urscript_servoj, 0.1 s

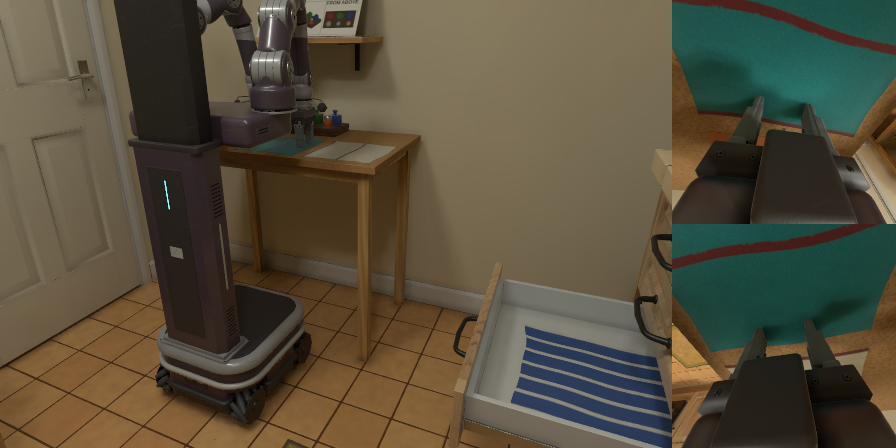R joints -16 32 21 114 0 14 -74, 377 -101 798, 0 0 -100, 100 0 0, 56. L joints -17 31 23 111 -1 14 -73, 380 91 794, 1 0 -100, -100 1 -1, 56. Torso joints 649. Base. Camera -1068 -939 1167, 83 41 -38, 44 -90 -2
servoj([-0.2714, 0.5500, 0.3644, 1.9873, -0.0034, 0.2390, -1.2935]) # right
rq_move(104) # right
servoj([-0.2992, 0.5458, 0.4043, 1.9419, -0.0126, 0.2435, -1.2683]) # left
rq_move(104) # left
set_torso([0.649])
set_base([0.000, 0.000, 0.0000])

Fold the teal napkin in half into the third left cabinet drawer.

servoj([-0.2716, 0.5582, 0.3681, 1.9829, -0.0036, 0.2321, -1.2931]) # right
servoj([-0.2975, 0.5551, 0.4064, 1.9347, -0.0115, 0.2395, -1.2711]) # left
